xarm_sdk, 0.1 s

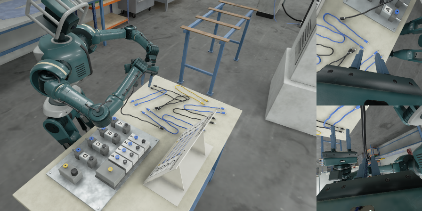R 383 40 317, -32 74 -60, -92 -40 -1, 11. L 454 94 185, -10 -40 -91, -98 20 2, 35. Base. Camera 602 -1055 1038, -4 75 -66, 99 11 6
right.set_servo_cartesian([382.9, 39.9, 317.2, -179.1, 53.3, -65.7])
right.set_gripper_position(87)
left.set_servo_cartesian([453.9, 93.9, 185.4, 178.8, -24.2, -101.1])
left.set_gripper_position(274)
base.move(0.0, 0.0, 0.0)

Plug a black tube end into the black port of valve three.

right.set_servo_cartesian([391.0, 36.9, 341.5, -179.1, 53.2, -65.2])
right.set_gripper_position(0)
left.set_servo_cartesian([484.3, 70.1, 160.6, 179.5, -30.6, -104.2])
base.move(-0.1, -0.1, 0.0)
